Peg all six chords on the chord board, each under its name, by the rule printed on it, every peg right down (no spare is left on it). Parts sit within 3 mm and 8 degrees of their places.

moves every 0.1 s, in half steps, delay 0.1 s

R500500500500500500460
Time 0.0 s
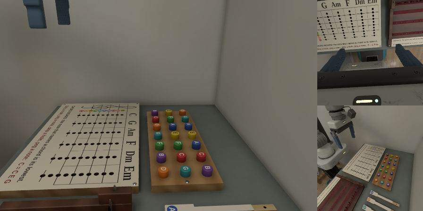C521 R457504349501600500507500400110e368419348

R505506508500500500460
R516514521500500500460
R529526540500500500460
R538536553500500500460
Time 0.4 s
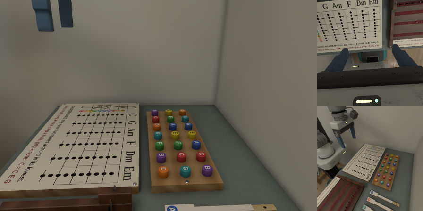C521 R459506352501600500507500400092e369419348

R547546566500500500460
R554556575500500500460
R558566581
R558570581
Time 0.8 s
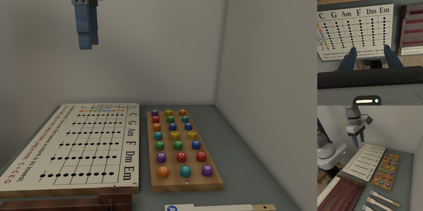C521 R469516365500600500507500400056e382421350

R558572579
R558574577
R556578577
R554580575
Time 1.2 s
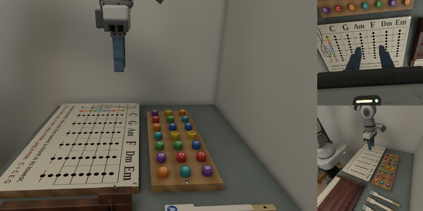C521 R480530381500600500507500400038e400426357

R552584572
R551586570
R549590568
R547592566
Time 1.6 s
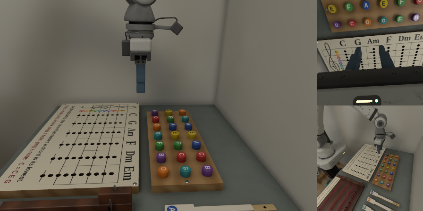C521 R491547396500600500507500400038e416436367

R542586556
R531572543
R520554528
R513538517
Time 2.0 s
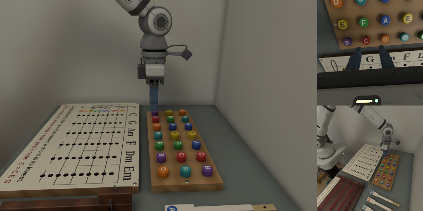C521 R498563406500600500507500400038e429448376

R507522511
R502508504500500500500
R500502500
hold
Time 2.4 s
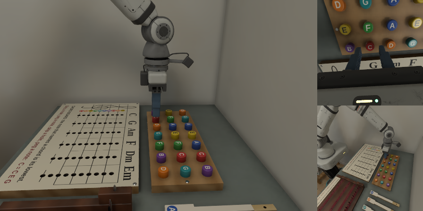C521 R500567408500600500507500400038e432452378

hold
R500520500500500500496
R502540500
R502540500
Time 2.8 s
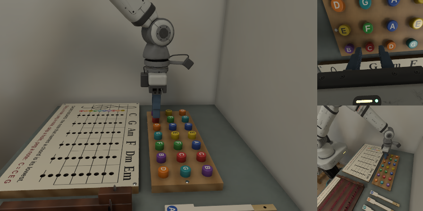C521 R500570408500600500507500400034e433453378

R502520500
hold
R498502500
R500500500500500500478
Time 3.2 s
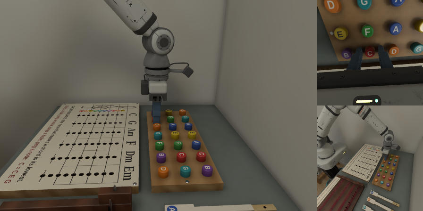C521 R500574408500600500507500400034e435456379

hold
hold
hold
hold
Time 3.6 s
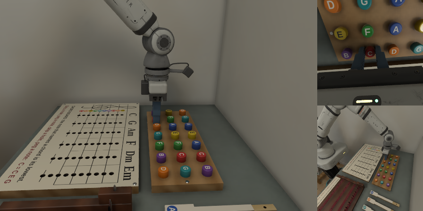C521 R500574408500600500507500400022e435456379

hold
R500498500
R500486500
R498470500
R488454501
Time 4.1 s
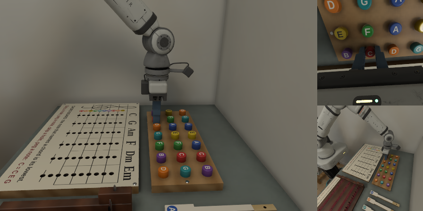C521 R500573408500600500507500400021e435455379

R474450504
R443462507
R413482511
R395494514
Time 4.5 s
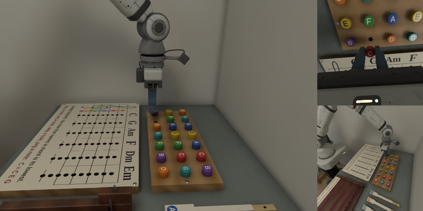C521 R495565408500600500507500400021e429449378

R392498515
R392500515
R392500515
R392498515
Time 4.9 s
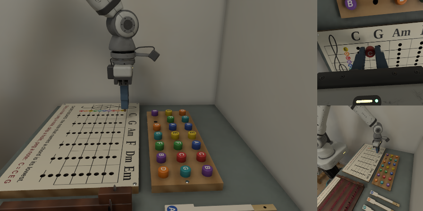C521 R474564412500600500507500400021e417440378

R392498515
R394500516
R397502514
R417512511
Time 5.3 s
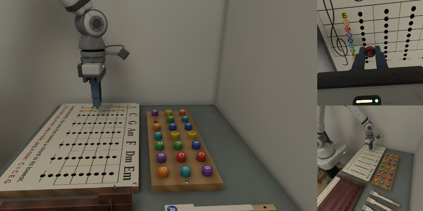C521 R453564415500600500507500400021e406434379

R441522507
R470526504
R486524501
R496514500
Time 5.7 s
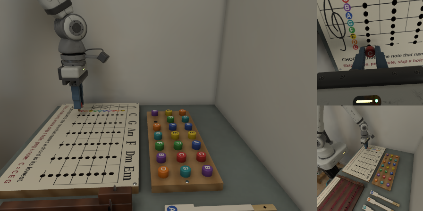C521 R440568417500600500507500400021e401432381

R500506500
hold
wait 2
R500500500
R500504502
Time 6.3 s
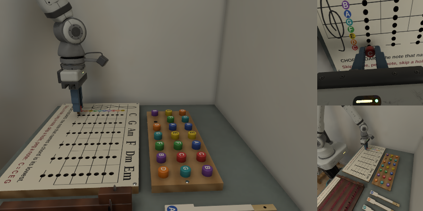C521 R439570417500600500507500400021e402433382

R500510504
R500512504
R500512502
R500512500
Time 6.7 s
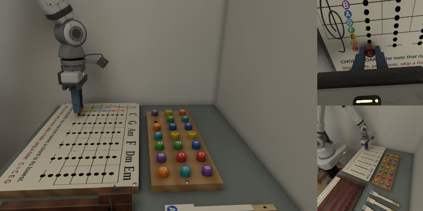C521 R439571417500600500507500400021e403434383

R500512500
R500512500
R500510500
R500508500
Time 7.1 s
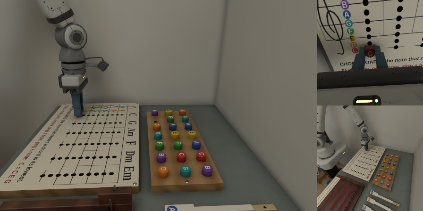C521 R439574417500600500507500400021e404435385

hold
hold
R500500500
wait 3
R500500500500500500513
hold
hold
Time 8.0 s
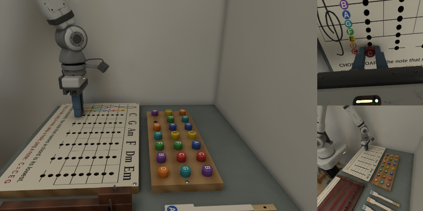C521 R439574417500600500507500400021e405436385

hold
hold
hold
R500494500
R500480500
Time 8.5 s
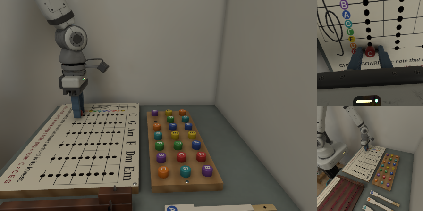C521 R439574418500600500507500400034e405436385

R506466498
R526462500
R552468502
R584482507
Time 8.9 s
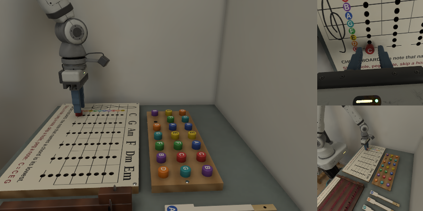C521 R441569417500600500507500400034e403434382

R602494506
R612500507
R612500507
R612500507500500498500
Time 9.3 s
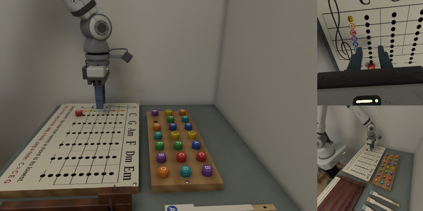C521 R460567418499600500507500400034e411438382

R610502505
R612500507
R612500507
R612500507
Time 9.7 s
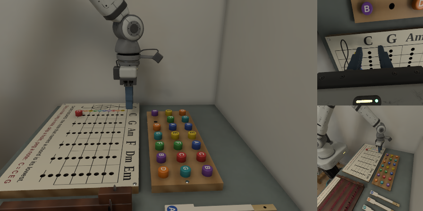C521 R482567419500600500507500400034e423446383

R606500506
R594500506
R576504504
R552514502
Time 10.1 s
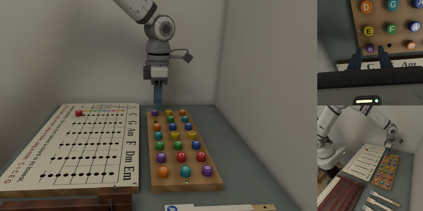C521 R503567421500600500507500400034e434457384

R530520502
R512514501
R504504500
hold
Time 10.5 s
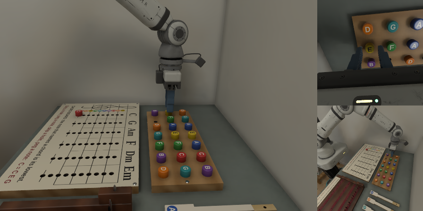C521 R510570421500600500507500400034e439464385

hold
R498514500
R496524502
R498526502
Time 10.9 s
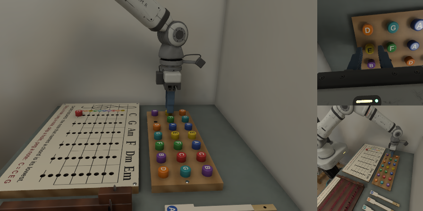C521 R510571421500600500507500400034e439464385

R500516500
hold
hold
hold
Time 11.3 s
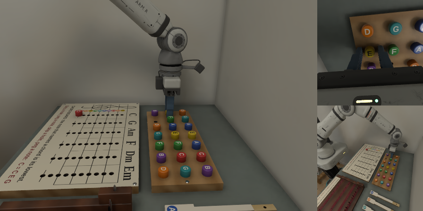C521 R510574421500600500507500400034e440466386

R500498502500500500478
hold
hold
hold
hold
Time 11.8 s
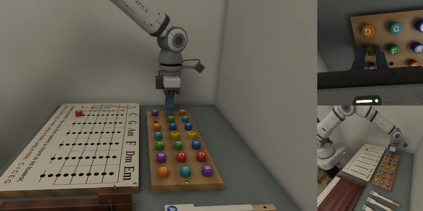C521 R510574421500600500507500400021e440466386

hold
R498492498
R498478498
R494462500
R484450501
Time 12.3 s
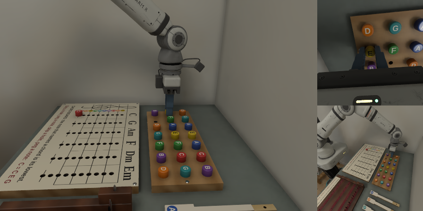C521 R510572421500600500507500400021e439465385

R456454498
R422470496
R396488494
R386498493
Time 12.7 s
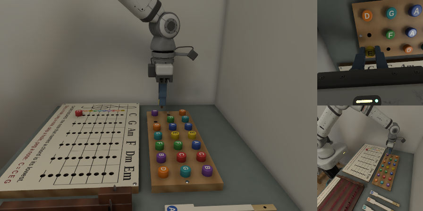C521 R502564421500600500507500400021e433455384

R386500493
R386500493
R386498493
R386498493
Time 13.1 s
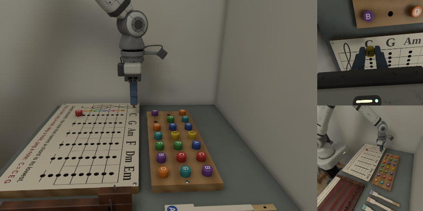C521 R480564420501600500507500400021e420444383

R388498493
R388500493
R402508492
R426520494
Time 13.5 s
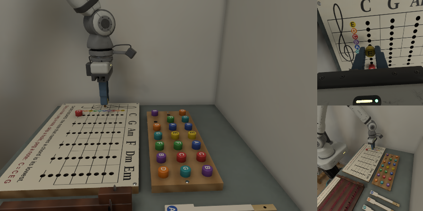C521 R457564418501600500507500400021e408436381

R456530498
R482530501
R494522500
R500510500502500500500
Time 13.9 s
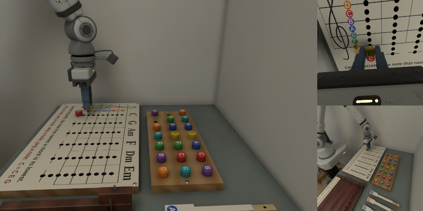C521 R446569418500600500507500400021e405435383

hold
hold
hold
R502500500
R502502500
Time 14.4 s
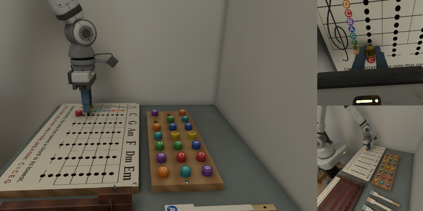C521 R446570418500600501507501400021e406435383

R502506500
R500510500
R500512500
R500512500
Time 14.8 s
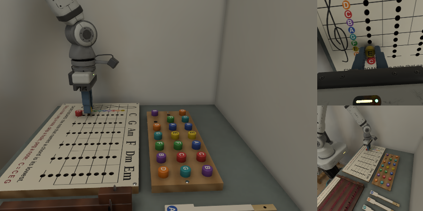C521 R447571418500600501507501400021e407436384

R500512500
R500512500
R500510500
hold
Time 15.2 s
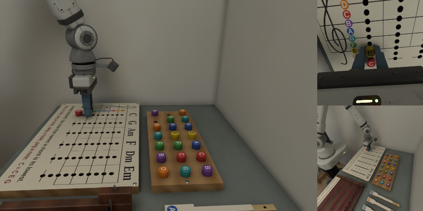C521 R447574418500600501507501400021e408437385

hold
R500500500
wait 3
R500500500500500500513
hold
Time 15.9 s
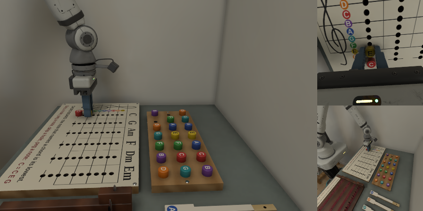C521 R447574418500600501507501400021e408437385

hold
hold
R500494500
R500478500
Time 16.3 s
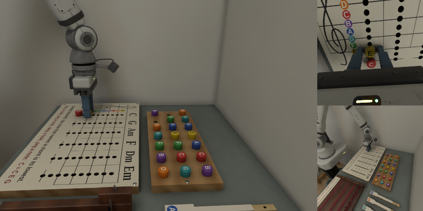C521 R447574418500600501507501400034e408437385

R508466495
R528462482
R553472466
R580484450
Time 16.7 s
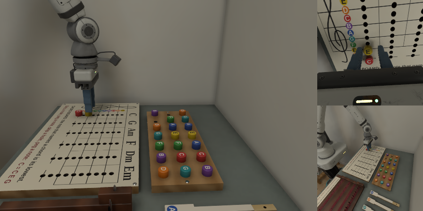C521 R450568416500600501507501400034e406435382

R597494440
R603500436
R603502436
R601500436
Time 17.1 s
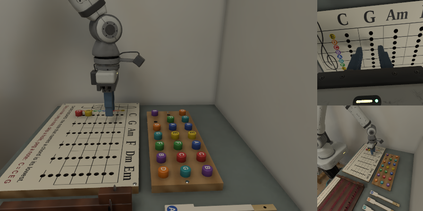C521 R469567404500600501507501400034e414437376

R604500434
R603500436
R599500438
R587500447
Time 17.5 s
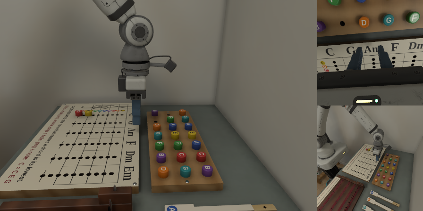C521 R489567391500600501507501400034e425443370

R568504457
R542516473
R523520484
R508514495
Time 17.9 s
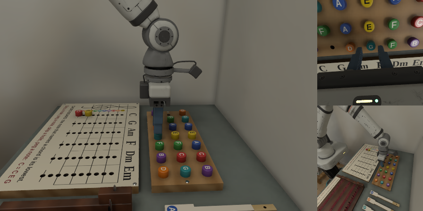C521 R501569383500600501507501400034e433449365

hold
hold
hold
R498512502
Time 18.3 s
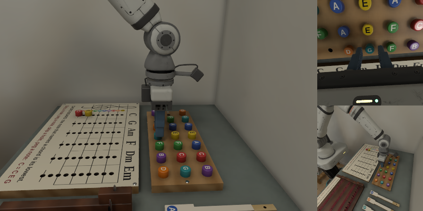C521 R502570383500600501507501400034e434450365

R496522502
R496524502
R500514500
R500506500
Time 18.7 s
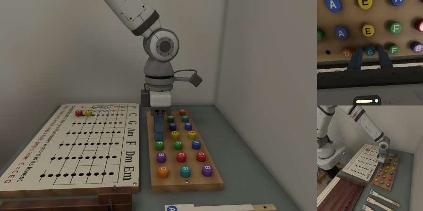C521 R502574383500600501507501400034e436451366

hold
hold
R498500500500500500478
hold
hold
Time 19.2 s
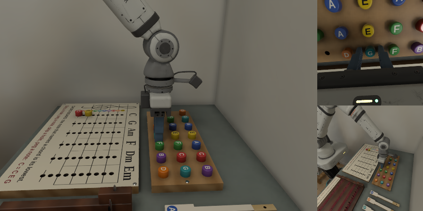C521 R502574383500600501507501400034e436452366

R500498500
hold
hold
R500492500
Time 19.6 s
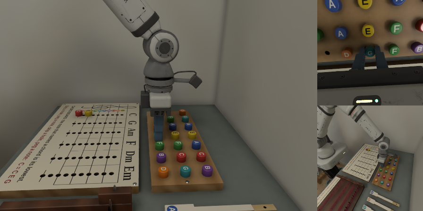C521 R502574383500600501507501400021e436452366

R500478500
R496462504
R487450509
R468456524
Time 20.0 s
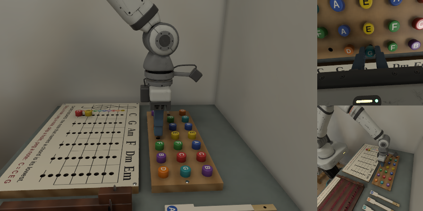C521 R501569383500600501507501400021e434450365

R442472542
R423488558
R415496563
R415498563
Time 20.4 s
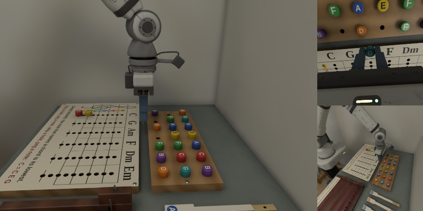C521 R490564392501600500507500400021e426443368

R415500561
R415500561
R415500561
R415500563
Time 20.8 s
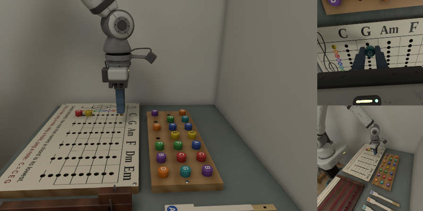C521 R473564405500600500507500400021e417438374

R415500563
R425506554
R445520540
R468530524
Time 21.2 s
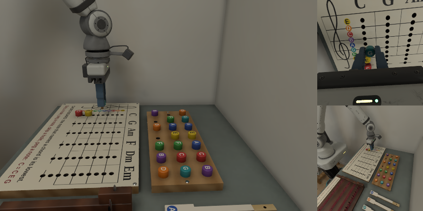C521 R457565416500600500507500400021e409435380

R487532511
R496522502
hold
hold
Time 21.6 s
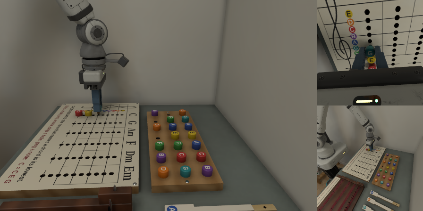C521 R454570419500600501507501400021e410438383

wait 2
R500502500
R498504500
R498508500
R500510500
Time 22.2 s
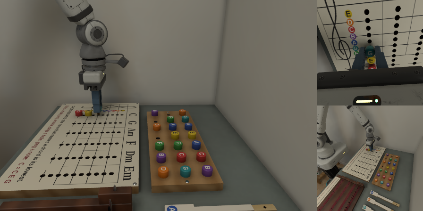C521 R454571418500600501507501400021e410438384

R500512500
R500512500
R500512500
R500510500
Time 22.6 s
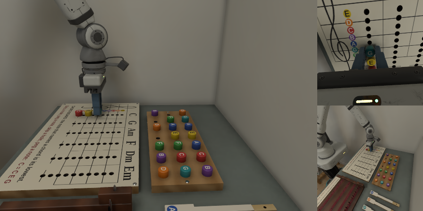C521 R454573418500600501507501400021e411439385

R500506500
hold
hold
R500502498500500500513
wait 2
R500502500
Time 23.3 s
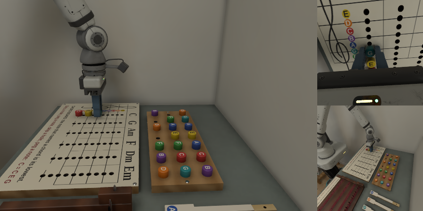C521 R454574418500600501507501400021e412440385

hold
hold
hold
hold
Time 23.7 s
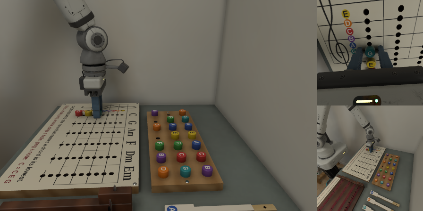C521 R454575418500600501507501400034e412440385

R500490500
R500474500
R510460499
R530460496
R559470493
